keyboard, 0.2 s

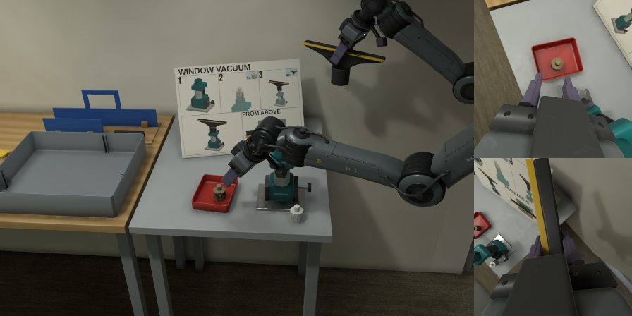R 300 564 1404, -36 89 28, 62 0 79, 38. L -36 763 1061, -45 83 33, 59 0 81, 44. Camera 878, -2 55 83, 100 3 0

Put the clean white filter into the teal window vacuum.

R> x10 L> d34 r1 s32 k1 q1 l1
